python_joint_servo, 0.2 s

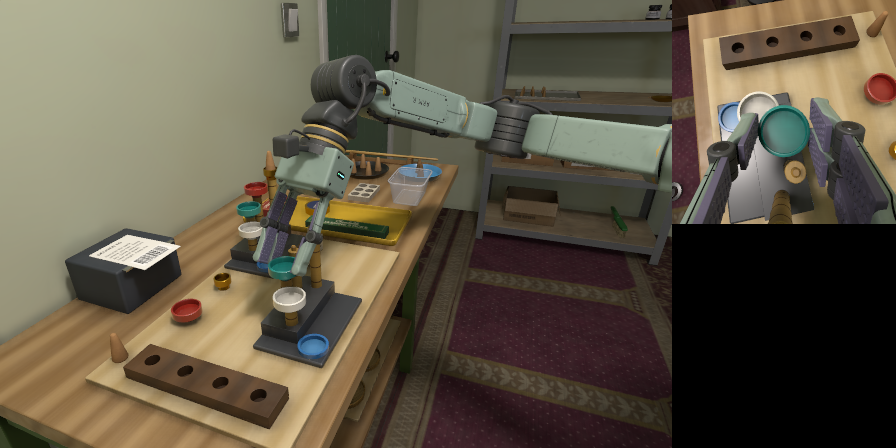R joints 17 86 -72 93 -80 74 -20, 690 395 116, -5 59 -80, 100 9 0, 41. Torso joints 594. Camera 325 726 395, 58 -69 -43, -77 -63 -3
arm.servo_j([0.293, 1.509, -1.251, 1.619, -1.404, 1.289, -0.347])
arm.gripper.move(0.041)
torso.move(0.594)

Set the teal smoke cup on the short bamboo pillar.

arm.servo_j([0.294, 1.506, -1.253, 1.621, -1.406, 1.287, -0.347])
arm.gripper.move(0.037)
